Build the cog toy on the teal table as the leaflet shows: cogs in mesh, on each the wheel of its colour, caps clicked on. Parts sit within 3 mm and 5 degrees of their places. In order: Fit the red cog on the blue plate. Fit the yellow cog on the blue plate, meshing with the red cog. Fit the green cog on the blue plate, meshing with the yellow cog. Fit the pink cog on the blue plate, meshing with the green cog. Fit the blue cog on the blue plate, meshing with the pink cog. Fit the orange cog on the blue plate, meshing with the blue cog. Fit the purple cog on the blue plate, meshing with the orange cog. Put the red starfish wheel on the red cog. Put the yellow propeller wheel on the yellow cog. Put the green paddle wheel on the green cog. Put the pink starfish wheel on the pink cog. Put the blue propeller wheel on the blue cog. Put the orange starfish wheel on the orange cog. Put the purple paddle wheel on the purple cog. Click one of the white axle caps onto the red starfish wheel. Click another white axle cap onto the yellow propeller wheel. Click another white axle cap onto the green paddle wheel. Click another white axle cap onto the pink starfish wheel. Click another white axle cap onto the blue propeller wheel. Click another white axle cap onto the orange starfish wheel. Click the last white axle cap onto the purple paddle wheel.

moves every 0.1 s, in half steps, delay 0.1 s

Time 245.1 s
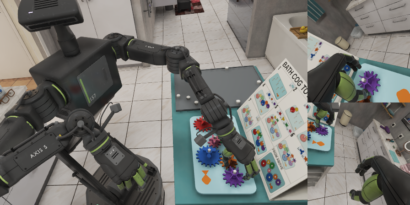C540 R467640332500600501582501442045t515517624i524576625m507577625r490540566l478539559e381603307 L548665352500600500427500568056t515488624i524417625m506417625r490459561l478461555e511610443

L483472602500490500500m500501500r500500502e541466596
L482492610500490500500r500500502l501500502e534478606
L482506613500490503500l501500502
L480508612500490503500
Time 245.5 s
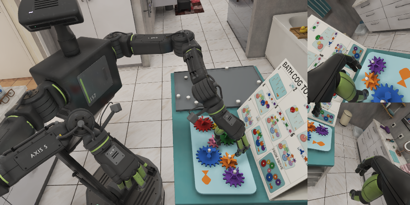C540 R467640332500600501582501442045t515517624i524576625m507577625r490540566l478539559e381604307 L545659371501600500422501563055t515488624i524418625m506418625r490460565l478461557e519603464

L480510612502490501500l500500501
L480512612502490501500l500500501
L482512613502490501500
L482512610502490501500e491502595
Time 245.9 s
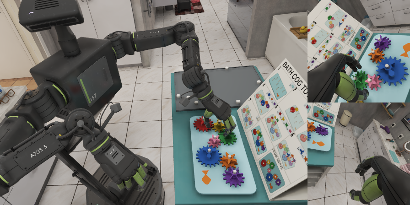C540 R467639332500600501582501442045t515517624i524576625m507577625r490540566l478539559e381604307 L541661395501600500418501557055t515488624i524418625m506418625r490460566l479461559e521604486

L480512612500490503500e483500599
L482510610500490503500e476502601
L480512612502490501500e469506598
L482510610502490501500
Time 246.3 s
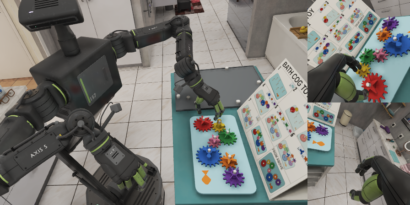C540 R467640332500600501582501442045t515517624i524576625m507577625r490540566l478539559e381603307 L536664418500600499414501550055t515488624i524418625m506418625r490460566l479461560e517605508

L483512609502490501500
L481514608502490501500
L483520596500492500500
L485528580500494500500
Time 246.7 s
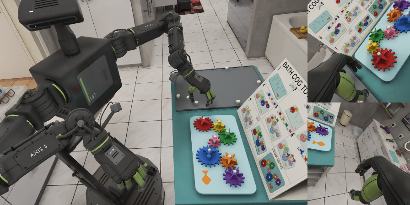C540 R467639332500600501582501442045t515517624i524576625m507577625r490540566l478539559e381603307 L532667442500600500410500544055t515488624i524418625m506418625r490460566l479461560e507607529

L489530555502494501500
L493526528
L498518509
hold
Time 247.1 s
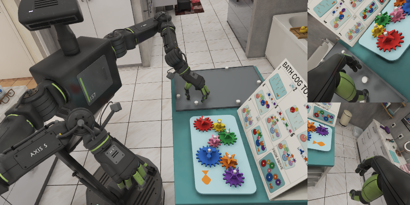C540 R467639333500600501582501442045t515517624i524576625m507577625r490540566l478539559e381603307 L530673454500600500408500540055t515488624i524418625m506418625r490460566l479461560e498609539

hold
hold
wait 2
L498498499
hold
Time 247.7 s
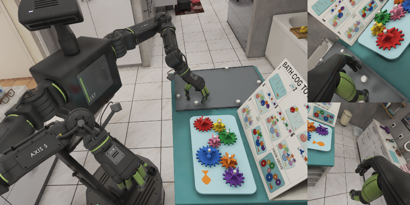C540 R467639332500600501582501442045t515517624i524576625m507577625r490540566l478539559e381603307 L530674454500600500408500540055t515488624i524418625m506418625r490460566l479461560e498610539

L498498499
hold
hold
hold
L499514502t500488500i500512500m500512500
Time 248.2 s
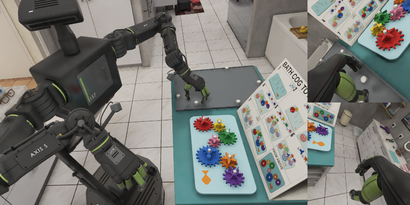C540 R467639332500600501582501442045t515517624i524576625m507577625r490540566l478539559e381603307 L530674454500600500408500540055t515488624i524418625m506418625r490460566l479461560e498610539

L499526502
L499522502t500489500i500512500m500512500
L499510502t500491500i500512500m500512500
Lt500491500i500511500m500512500
